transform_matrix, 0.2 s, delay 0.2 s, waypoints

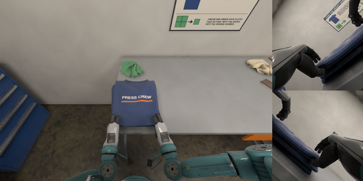R 396 -99 889, 78 11 -62, 61 9 79, 33, tips 15 23 124, 21 71 125, 4 71 125. L 393 99 890, 79 2 -62, -62 -3 -79, 33, tips 15 -23 124, 21 -70 125, 4 -70 125. Base. Head 0 49. Camera 118 0 1454, 66 0 -75, 0 -100 0
right matrix: -0.137 0.609 0.781 0.396 0.991 0.086 0.108 -0.099 -0.001 0.788 -0.615 0.889; gripper: 0.033; thumb: 0.015 0.023 0.124; index: 0.021 0.071 0.125; middle: 0.004 0.071 0.125
left matrix: 0.034 -0.615 0.788 0.393 -0.999 -0.026 0.023 0.099 0.006 -0.788 -0.616 0.890; gripper: 0.033; thumb: 0.015 -0.023 0.124; index: 0.021 -0.070 0.125; middle: 0.004 -0.070 0.125
base: 0.000 0.000 0.000
head: 0.001 0.850

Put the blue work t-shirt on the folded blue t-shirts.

right matrix: -0.150 0.609 0.779 0.388 0.989 0.093 0.117 -0.099 -0.001 0.788 -0.616 0.891; thumb: 0.014 0.023 0.124; index: 0.021 0.070 0.125
left matrix: 0.044 -0.615 0.788 0.385 -0.999 -0.032 0.032 0.099 0.005 -0.788 -0.615 0.892; gripper: 0.032; middle: 0.004 -0.071 0.125
base: 0.000 0.000 -0.001
